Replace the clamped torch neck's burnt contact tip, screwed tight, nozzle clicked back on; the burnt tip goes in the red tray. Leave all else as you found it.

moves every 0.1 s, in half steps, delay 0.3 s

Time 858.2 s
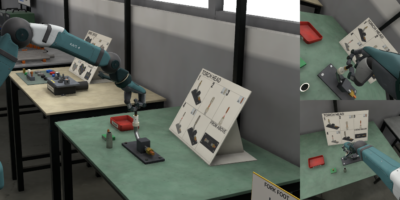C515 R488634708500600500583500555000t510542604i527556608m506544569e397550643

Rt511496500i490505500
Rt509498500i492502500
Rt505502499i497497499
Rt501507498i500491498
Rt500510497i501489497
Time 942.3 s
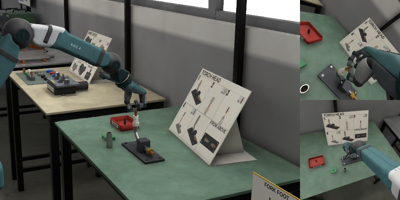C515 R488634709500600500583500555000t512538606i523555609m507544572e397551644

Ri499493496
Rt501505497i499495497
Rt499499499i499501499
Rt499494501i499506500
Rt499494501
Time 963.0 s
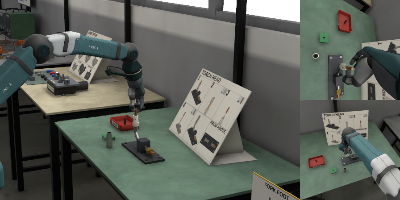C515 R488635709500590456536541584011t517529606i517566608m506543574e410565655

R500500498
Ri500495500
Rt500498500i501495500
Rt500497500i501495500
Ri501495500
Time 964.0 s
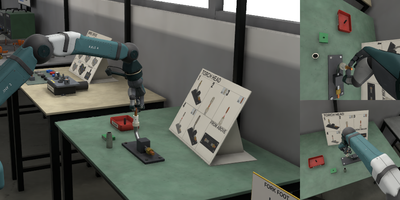C515 R489635709500590456536541584006t517529606i518556609m506543574e410565655

R501500496508556511500t502520488i505478483m500500497
R503500495508558511500t502521488m500500497
R503500493508558511500m500500497
R501500494510558508500t502521487m500500497
R501502494510558508500
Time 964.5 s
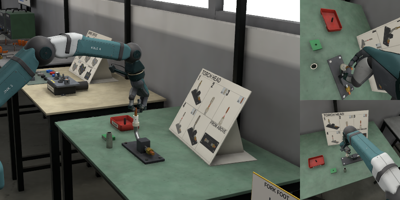C515 R488635709481591464559540570001t518534606i519557608m506543570e411566655

R500500492512558508500i505478484m500500497
R500500490511558506500
R501500485513558505500t499516490i503484490m500501498
R501500485515558503500
R499500486513548502500t496501502i499504503m500500510
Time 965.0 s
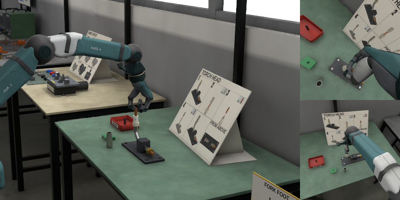C515 R487635710460591493586540531000t522540603i520550604m506543565e411565653

R499502486507526503500t496502502
R500502488502510502500t496503501
Rt498505497i501496498
Rt499513491i502488493m500500498
R501498496500500500500t500520485i504482487m500500497 B500500500
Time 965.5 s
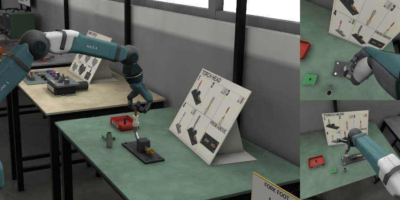C515 R487634710460590517591541502000t521540606i520551606m507543573e409561650

Rt500521485i504481486m500500497
Ri504481485m500500497
Rt500522484m500500497
R500498498500500500500m500500497
Rm500500497
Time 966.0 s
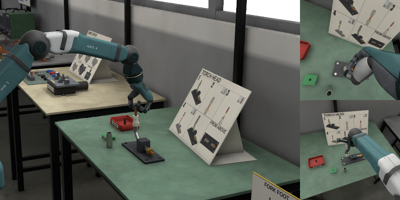C515 R488634711460590517591541501000t521541606i520550607m507544570e409561650

Rt500520485i504483486m500500497
Rt500519486i504484487m500500497
Rt500519485i504485486
Rt500518485m500501498
Rt500519483i504485485
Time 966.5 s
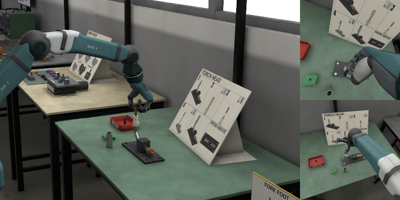C515 R488634711460590517591541502000t521541606i520550607m507544566e409561650

Rt500518484
Rt501517484i504486486
Rt500512489i503491491m500500501
Rt498498497i500505499m500500502
Rt497485502i498518503m500497507
Rt496482503i497520504m499499509
R500500500t496484504i498513503m499499507
Rt498495501i499503501m500501504
R500496498501496496500t499501500i500499500
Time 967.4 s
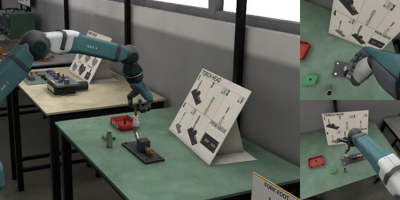C515 R488634710460590517591541502000t521538603i519557605m507544566e409561650

R498488490500488492500t500503499i500498500
R498474490501478485500
R499462496500472480500t500502500i500498500
R500460500500472480500
R498466500500474482500
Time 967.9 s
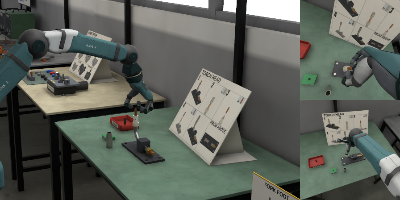C515 R488633709462591516592538505016t517525606i517568608m506543574e407559649

R500474500499482486500t500501500
R500482500500488492500i500499500
R500492500499494496500t500501500
R500498500t500501500
hold
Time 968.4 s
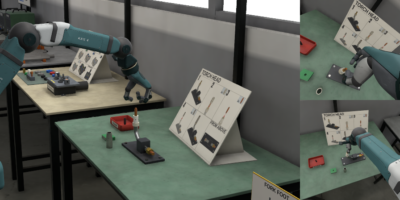C515 R488624709475596508594522527013t517527606i517567608m506543574e402554646

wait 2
Rt501499503i500502504m500500503
Rt501490512i498513513m499501516
Rt501475517i501528516m498519539
Rt499466513i502531511m498552546
Rt498471504i505524502m499555532
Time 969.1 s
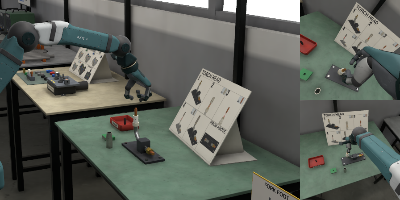C515 R488623709476597507593521530012t517528607i517566609m506543575e401553645

Rt497483499m500538511
Rm500519500
Rm500509499
hold
hold
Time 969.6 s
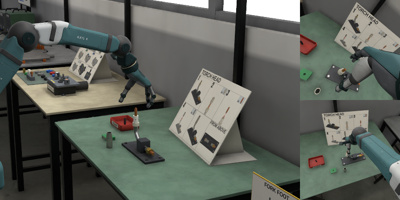C515 R488623709476597507593521530096t516489623i520603625m504599626e401553645

R494494509500496498500t500506502i500498501m500497500
R485488517501490496500t500517502i500489501m500488500
R464492522500482490500t500515501i500489500
R443502520499472486500t500510499i501491499m500489499
R426520515498466480500t500507499i501492499m500488500
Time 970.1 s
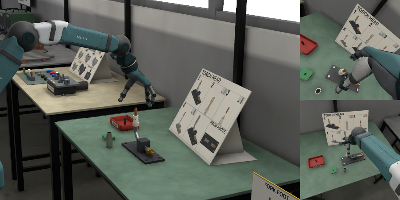C515 R487622710477597507593520532096t515491624i521602626m504604626e401553645

R418542508498466478500t500512500i500489500m500488500
R425558501498470482500t500513500i500487500m500488500
R440566496499476484500t500504500i500498500m500499500
R458566492500484490500t501516498i500490499m500495499
R472562491499492494500t500502500i500496500m500495500
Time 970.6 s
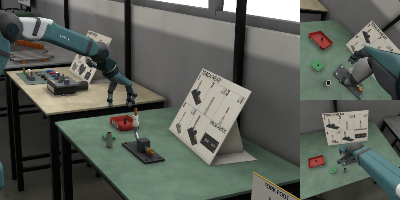C515 R471628713492600501583506556057t515511624i521583625m504584625e389546642

R484552491500496498500t500501500m500495500
R492542491500498498500t500503500i500496500m500499500
R497530495t500498500i500501500m500499500
R497522496
R500510498
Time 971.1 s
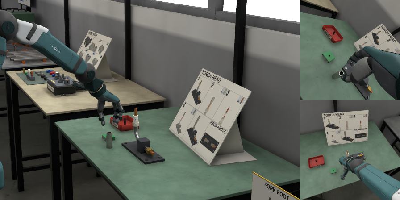C515 R462644711500600500576500564041t515520624i521575625m504576625e386544641

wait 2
R500500500
R500502500
R500510500
R500520500
R500534500
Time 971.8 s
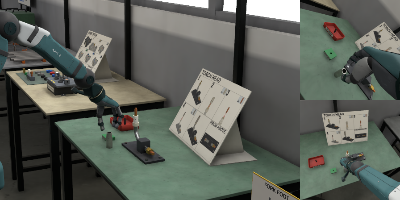C515 R462648710500600500576500565042t515518624i521576625m504576625e387545642

R500546498
R500546498
R500538500
R500526500
R500516500
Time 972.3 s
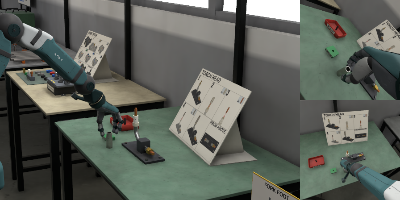C515 R462655710500600500576500565042t515518624i521576625m504576625e390547644

R500508500
hold
hold
hold
Rt500504500i500495500m500496500
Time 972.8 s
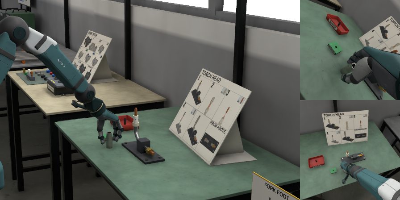C515 R462662710500600500576500565042t515518624i521576625m504576625e393549647

hold
Rt500504500i500495500m500495500
Rt500503500i500495500m500496500
Rt500503500i500495500m500496500
Rt500503500i500495500m500496500
Rt500503500i500495500m500496500
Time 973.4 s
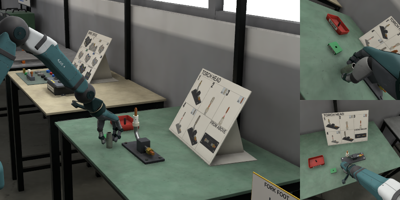C515 R462662710500600500576500565034t515522624i521571625m504572625e393549647

Rt500504500i500495500m500496500
Ri500495500m500496500
Rt500498500i500495500m500496500
Ri500500499m500495500
Ri500501499m500495500
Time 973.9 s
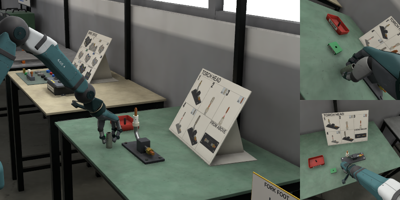C515 R462662710500600500576500565022t516527624i521563626m504565625e393549647

Rm500495500
Rt500506499i500496499m500499499
Rt501514497i499491498m500498498
Rt501518496i499489497m500497498
R500494500t501517496m500495498
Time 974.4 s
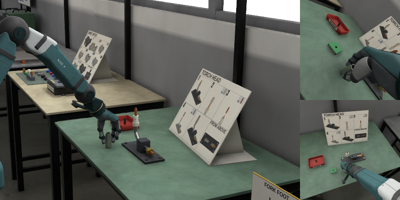C515 R462662710500600500576500565022t515524624i521562625m504559626e393549647

R500486500t501519495i500489496m500494497
R500474500
R500462498
R500456498t501519494i499488495m501493497
R500460500t502521493i498486495m501492497
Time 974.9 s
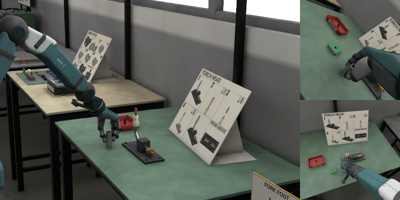C515 R462660710500600500576500565017t515528624i522559625m504560625e392549646

R502470502t502524491i498485494m501491496
R502478500t503525491i498484494m500490496
R500488500
Ri499484493
hold
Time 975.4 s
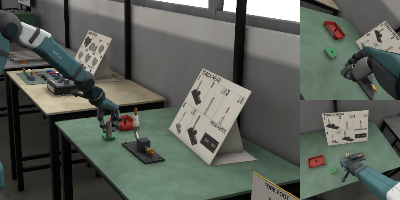C515 R462650710500600500576500565016t515529624i521559625m504561625e388546643

hold
R500486498
R502472500
R508452500500502500500
R518436500
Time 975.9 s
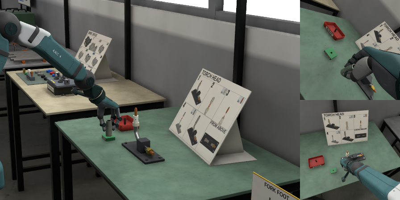C515 R462649710500600500576500565015t516529624i521558624m503560625e387546642

R533424500500504500500t501525491
R545418499502506500500
R557424499502508500500
R565434499502508498500
R565448499502508498500
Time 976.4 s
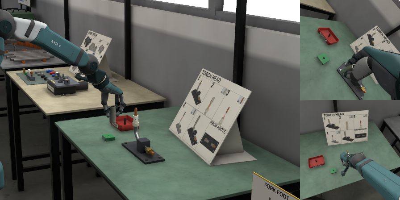C515 R466635710500600500578500563015t516529624i521558624m503560625e385544639

R561460498502506498500
R551476498502506498500
R542488498
R526502499
R510510500
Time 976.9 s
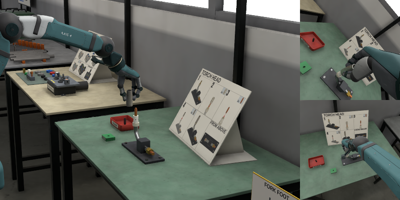C515 R483618710502600502582498557015t515529624i521558624m503560625e390546640

R502508500
hold
R500500498
hold
hold
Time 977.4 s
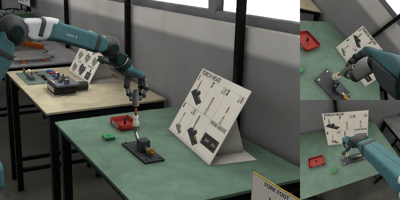C515 R488619710502600502583497556015t515529624i521558624m503560625e394548642

hold
R500500500500502500500
R502500498
R502498498500500500500t500524491m501490495
R500498500
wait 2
R500508500
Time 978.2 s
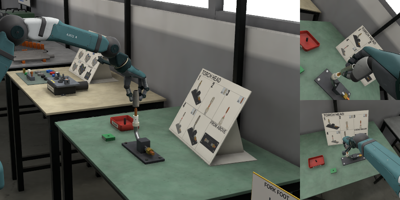C515 R488619710502600502583497555015t515529624i521558624m503560625e394548641

R500516500498498500500
R500524502496496499500
R498530502496494499500
R498530500
R500526500
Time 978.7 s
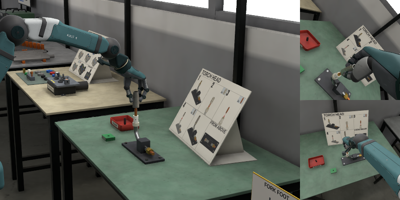C515 R488621710502600501583498556015t514529624i521557624m503560625e394548642

R500518500
R500514500
R500510500
R500508500
Rt503525491
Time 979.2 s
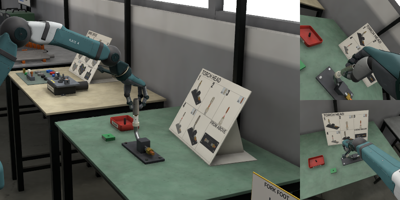C515 R488628710503600499581498558015t514529624i521557624m503560625e396549643

hold
hold
R500506500
R500514500
R500518500
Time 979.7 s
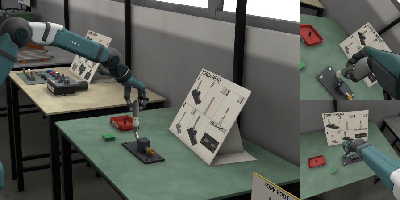C515 R488630710503600499581498558015t514529624i521558624m503560625e396550643

R500518500
R500520498
R500522500
R500520500
R498522498
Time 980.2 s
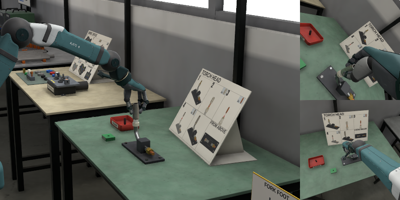C515 R488632710503600500581498558015t515529624i521557624m503560625e397550644

R500524498
R500524498
hold
R502518498
R502506498
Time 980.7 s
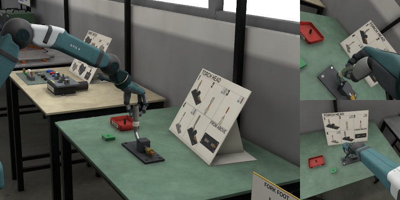C515 R488635710503600500581497558014t515529624i521556624m503560624e397551644

R502498498
R502494498
R502488498
hold
Rt500524491
